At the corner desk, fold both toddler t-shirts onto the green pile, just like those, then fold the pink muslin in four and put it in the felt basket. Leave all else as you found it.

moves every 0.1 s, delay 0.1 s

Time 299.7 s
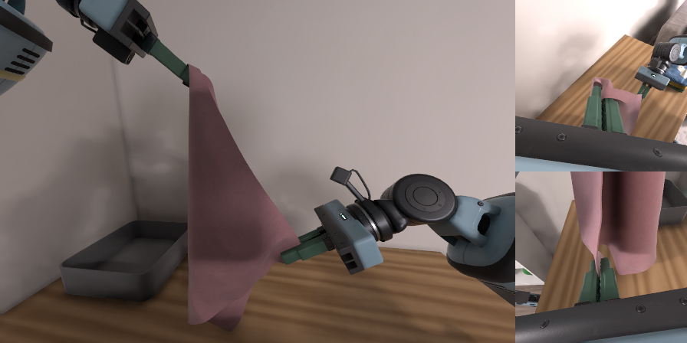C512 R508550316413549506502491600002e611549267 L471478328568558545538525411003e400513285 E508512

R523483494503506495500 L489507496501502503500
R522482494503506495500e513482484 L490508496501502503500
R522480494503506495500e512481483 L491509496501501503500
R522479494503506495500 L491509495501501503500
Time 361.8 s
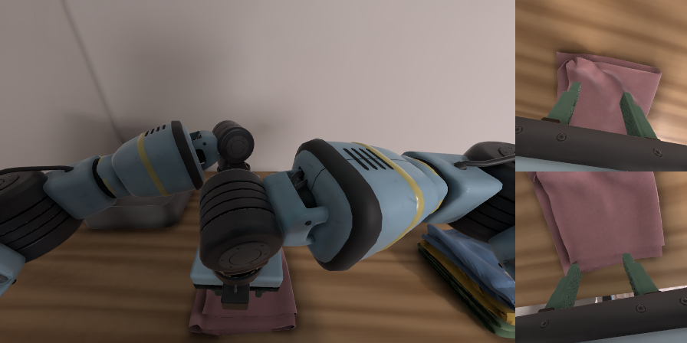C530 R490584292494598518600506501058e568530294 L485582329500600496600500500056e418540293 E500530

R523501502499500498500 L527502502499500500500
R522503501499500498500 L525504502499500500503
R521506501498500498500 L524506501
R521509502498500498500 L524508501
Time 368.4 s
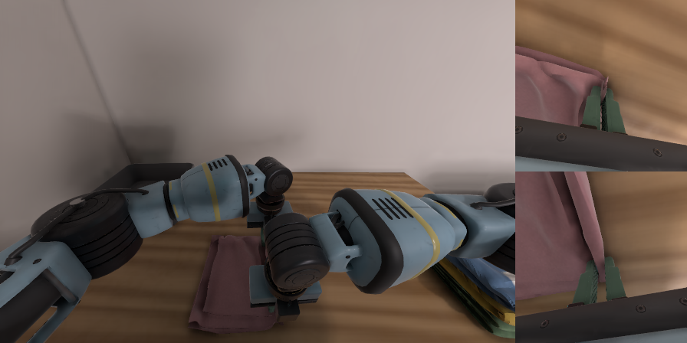C530 R506605294496599511600503509012e585544292 L503603331497600494600504509004e438550295 E500530

hold
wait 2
R500498500 L499499500
R499495500500500499500 L499495500500500499500
R499493500 L499493500500500498500
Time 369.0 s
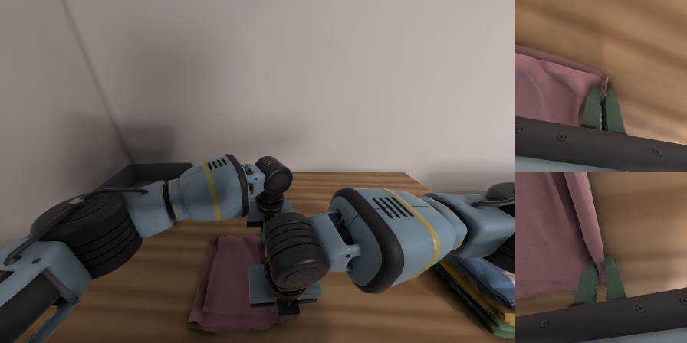C530 R506604293497599511600502509012e584543292 L502602331497600494600503509004e437550295 E500530

R499492500500499499500 L499493500500500498500
R499492500500499499500 L499493500499499498500
R499493500500500498500 L499492500
R499493499 L499493500499500499500
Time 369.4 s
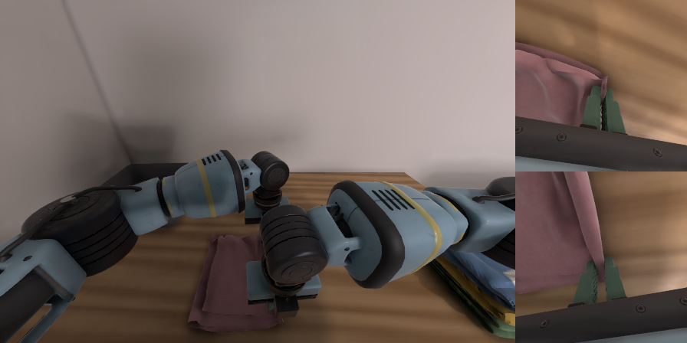C530 R506601293498599511600501510012e584542292 L502599331500600493600501510004e436549295 E500530

R499493499 L499494500500500498500
R499496500 L500496500
hold
L500500500
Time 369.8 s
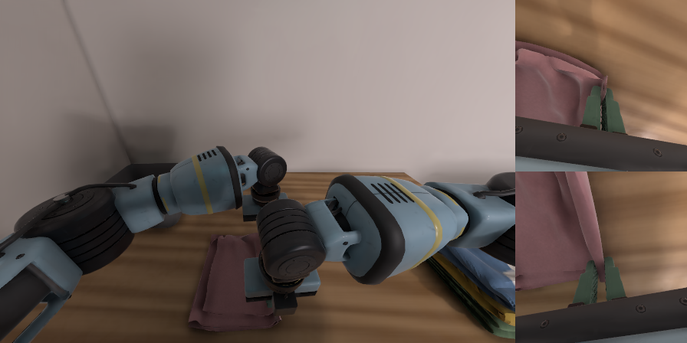C530 R505599293499599511600500510012e582540292 L502597331502600494600499510004e434548295 E500530

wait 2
R497492500500499499500 L496492500
R493483499501499499500 L492483500501499500500
R490478499502500499500 L490478500502499499500
R490478499503499499500 L489478499503499499500
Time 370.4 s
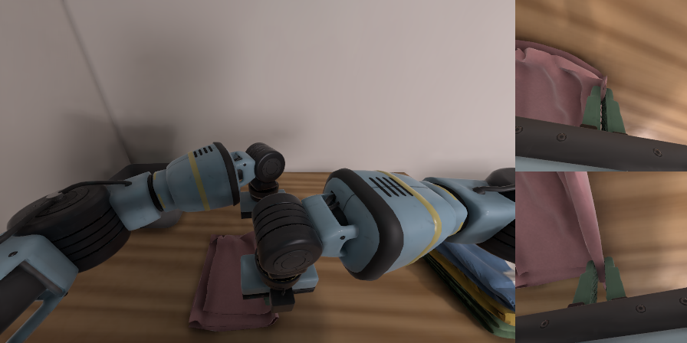C530 R503594293500599512599499510012e579537293 L499592330502600495599499511004e431545295 E500530

R490476500504498500500 L488476500503498500500
R491473500505496501500e492480499 L486473501503496500500
R491470501506495501500 L485470501504495500500
R490468501507495501500 L484469501504495500500
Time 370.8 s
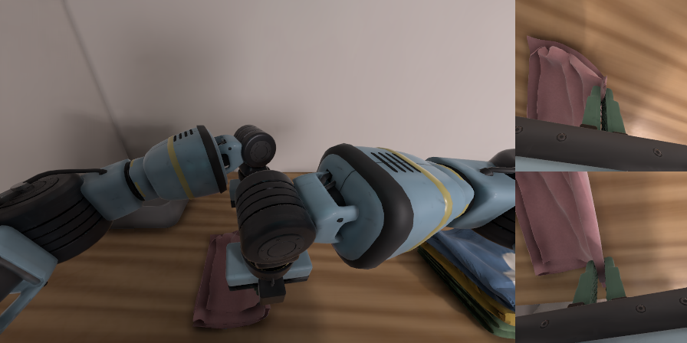C530 R500585293500599517599498513012e576531293 L495583330503600499599498514004e426541295 E500530

R490469502506496500500 L484469502504495501500e487480496
R490470503506496500500 L485469502504495501500e489480496
R491471502506495501500e494481495 L485471502504496500500e488483496
R492473503507495501500 L485473502504495500500
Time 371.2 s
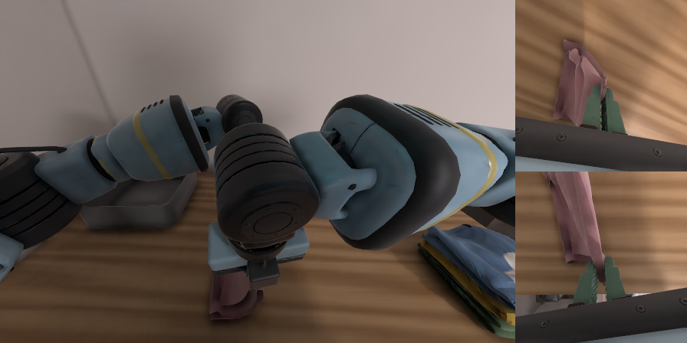C530 R495570294497596526598497520012e573522291 L488568331502600505598497521004e421532293 E500530

R493476506508494499500 L485475504506493498500
R495480508508492497500 L484480506507491497500
R496480512508491496500 L483480510507490496500
R497480516508491496500 L484480513507490496500
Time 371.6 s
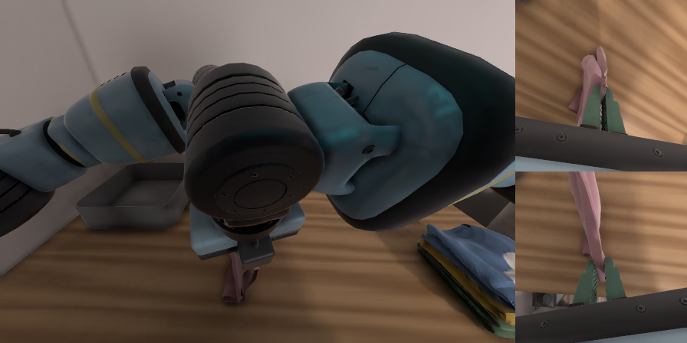C530 R492560297495593537595493529012e570516289 L481558332503599514595493530004e414528291 E500530

R498481520509491496500 L484481516508490495500
R497481523509491497500 L485482518508490495500
R497482525509491497500 L484482520508490496500
R498483527509492496500 L485484522508490496500
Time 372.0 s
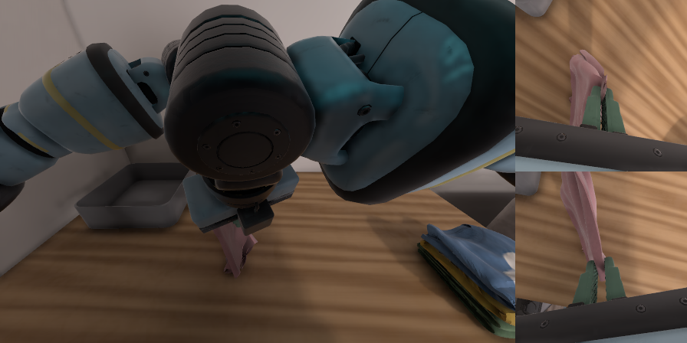C530 R491552305495588548590484540012e570512288 L474550338507597525589482542004e408526288 E500530

R498484529509492496500e501494497 L485485524508490496500
R497485530508491497500e502495497 L485486524508490496500
R498486531509491497500 L485487524508490496500e494495496
R498487531509491496500 L486488525508490496500e495495496
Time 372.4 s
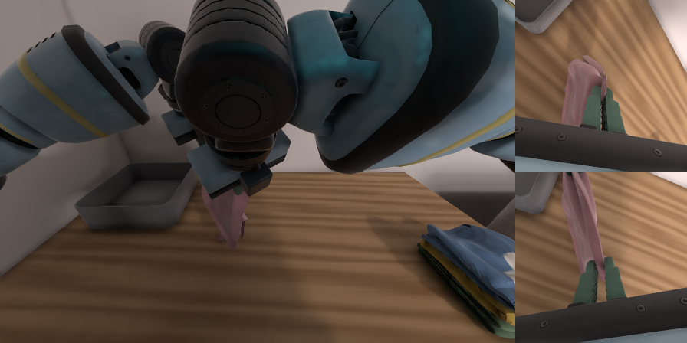C530 R489545318492582557583473549012e570510287 L468543348509593536580472552004e406524287 E500530

R497489531509491496500 L486489524508490496500
R497490531509491496500 L485491523508490496500
R497491530508492496500 L485491522508491495500
R496492529508494495500 L486492522508492493500
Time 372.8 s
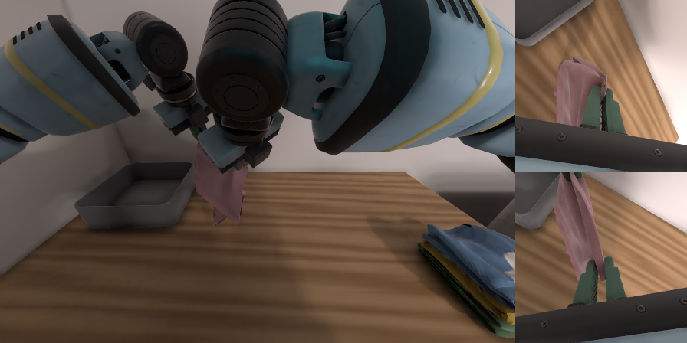C530 R488539333488573567573461556012e570511287 L461537359509587549568459560004e404522286 E500530

R496492530508494494500 L486493522508492493500
R496493531508494494500e493498500 L485494523508492493500
R496493532508494494500 L486494523508493494500
R496493533508494494500 L487494524508493494500
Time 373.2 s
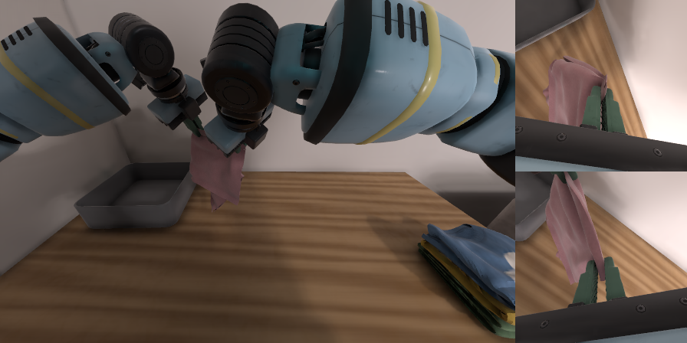C530 R486536344488567573565450557012e567511287 L456534367511581558558447562004e402524285 E500530

R496494534507494494500 L487495524508492493500
R496494535508494494500 L487495525508492493500
R496494536508494494500 L487496525508492493500e499502500
R495495536508494494500 L488496525508492493500
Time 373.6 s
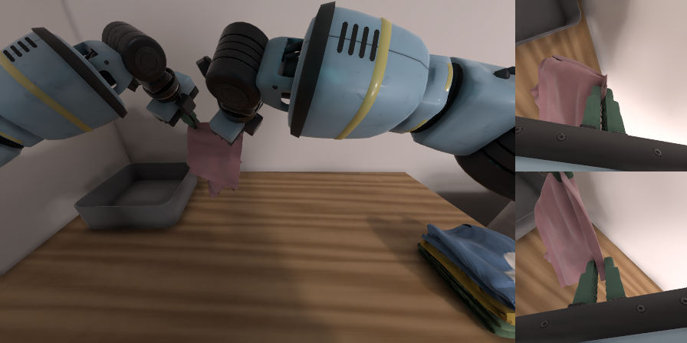C530 R483533359486560579554438557012e562512288 L451531377512572568545435561004e401526286 E500530

R496496537508494494500e486506502 L488496525508492493500
R495498538508494494500e484507502 L489498526508493493500
R495498539508494495500e481510503 L490498526509493493500
R496499536507495495500e480511502 L490499524508493494500
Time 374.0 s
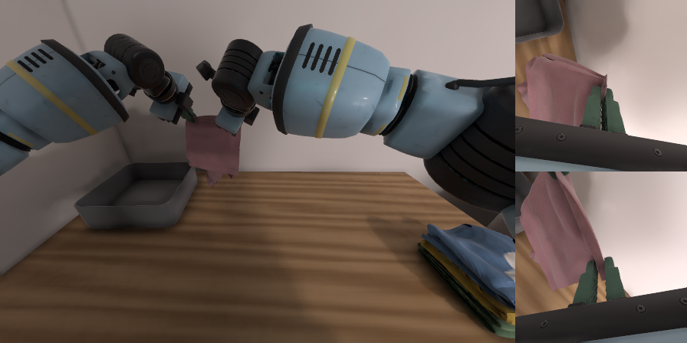C530 R481531375484552584543427554012e555515289 L446530388512563577530424558004e402527286 E500530

R498501523505497497500 L494500515505495496500
hold
hold
R501500500500500500500
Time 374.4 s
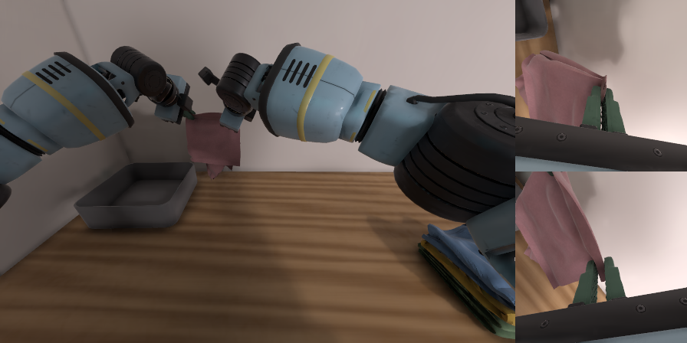C530 R479531384482547586537422550012e549518290 L443530395510556582521418554004e404529287 E500530

hold
hold
hold
hold
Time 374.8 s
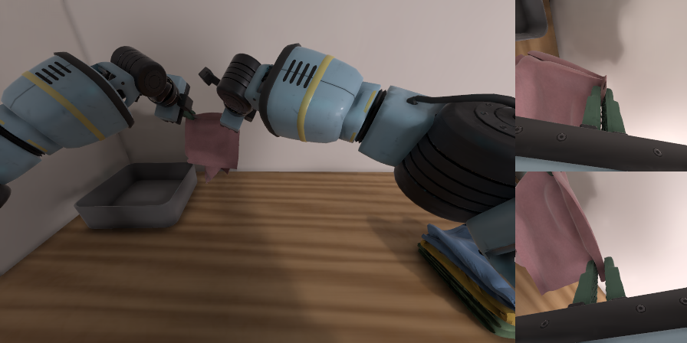C530 R479531385482547586537422550012e549518290 L444529394510556582521418554004e403529287 E500530

hold
hold
hold
hold
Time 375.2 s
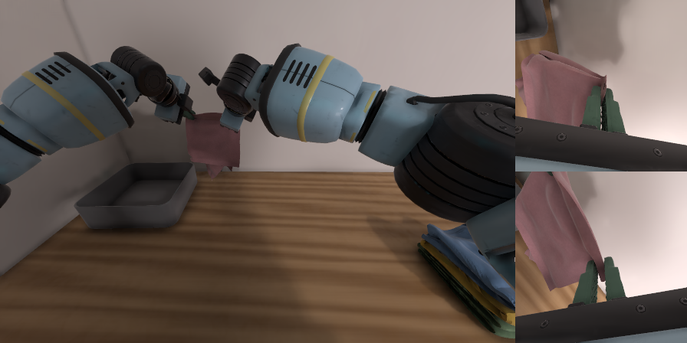C530 R479531385482547586537422550012e549518290 L443529394510556582521418554004e403529287 E500530

hold
hold
hold
hold
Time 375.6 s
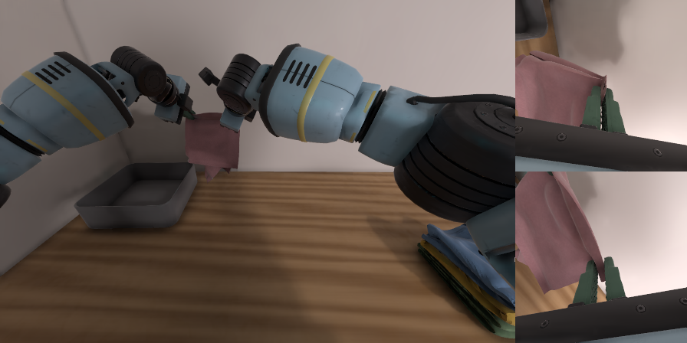C530 R479531385482547586537422550012e549518290 L443529394510556582521418554004e403529287 E500530

hold
hold
hold
hold
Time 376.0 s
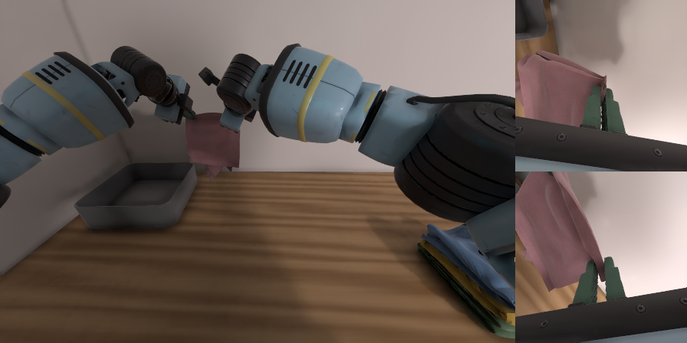C530 R479531385482547586537422550012e549518290 L444529394510556582521418553004e403529287 E500530

hold
hold
hold
hold
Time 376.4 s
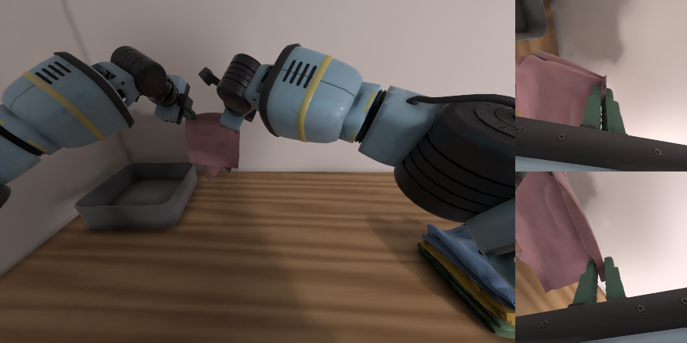C530 R479531385482547586537422550012e549518290 L444529394510556582521418554004e403529287 E500530

hold
hold
hold
hold
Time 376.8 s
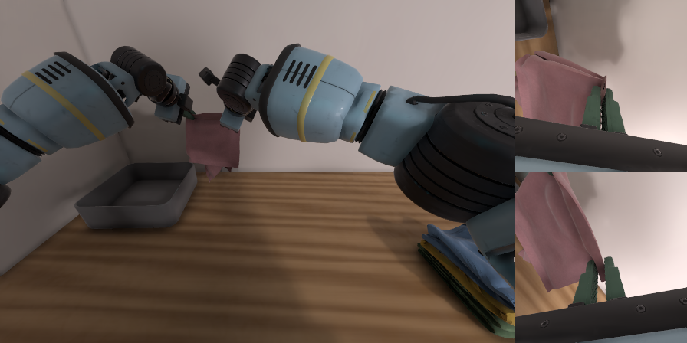C530 R479531385482547586537422550012e549518290 L444529394510556582521418554004e403529287 E500530

hold
R502500482496503503500 L503501489496504504500
R504501464493506506500 L507502477492507507500
R504501457492507507500e521486496 L508501471491508508500
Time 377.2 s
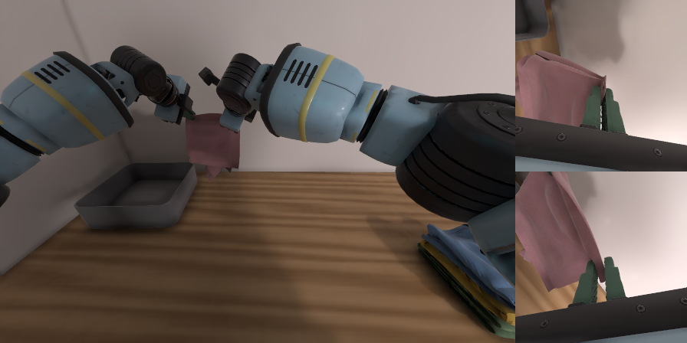C530 R480531379483550585540425552012e554516290 L445530391511560579527421556004e402528286 E500530

R503503459491507506500 L508502472491508508500
R502504460490507506500 L507505474491508508500
R501505462490507507500 L506505476491508508500
R500505462491508507500 L506505476491508509500
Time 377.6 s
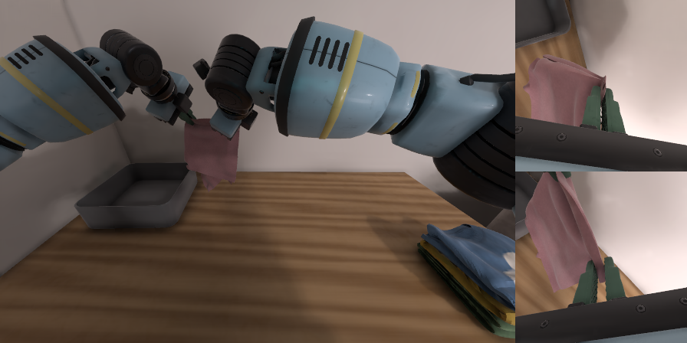C530 R481533364486557581551435556012e558513289 L448531381512569571541431560004e400526286 E500530

R499505463491508507500e505492496 L506505476491509509500
R498505464491507507500e504494497 L505506477490508509500
R498505465491507507500e503496498 L505506478490508509500
R497506467491507507500 L505507479491508509500
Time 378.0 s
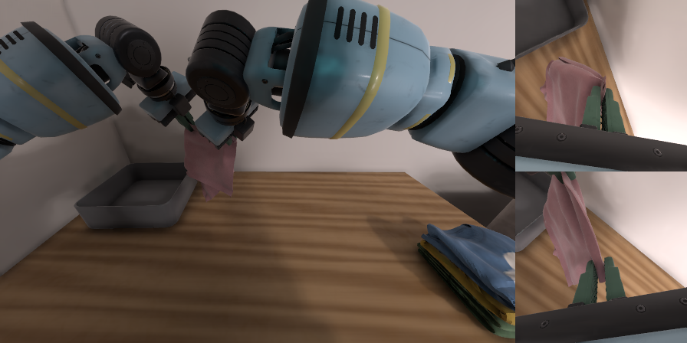C530 R480535348487566574564448557012e561511288 L451533370512579560557445562004e400524285 E500530

R496506468491507506500 L504507479491509509500
R494506467490509506500 L504507480491510508500e502495499
R492507467489511505500 L504508480490512507500e502495499
R489508466489512505500 L502509480490513506500
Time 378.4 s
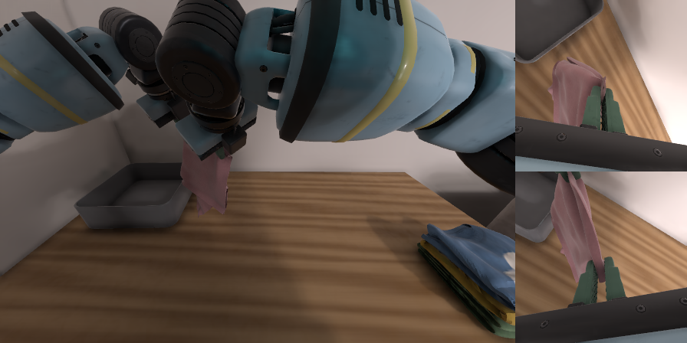C530 R479537334489574566575463554012e560510287 L453536361509588547571461558004e401522285 E500530

R487509466489512505500 L501509479490513506500
R486508467489512505500 L501509479490513506500
R485509468489512505500e481498497 L501510479490513506500
R484510471490512505500 L500511480490514506500
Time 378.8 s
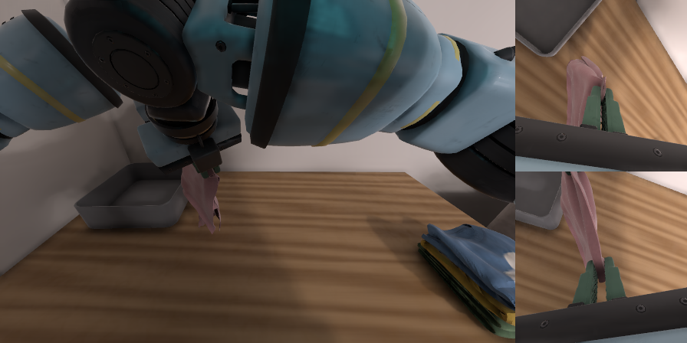C530 R474541320494583555587477544012e553510287 L454539352509594532584475548004e401522285 E500530

R484511473490512505500 L501512481490514506500
R484512476489512505500 L502513484490513506500
R486513480489512505500 L503513487490513506500e507497502
R487513485489511505500 L505514490490514506500e510493502
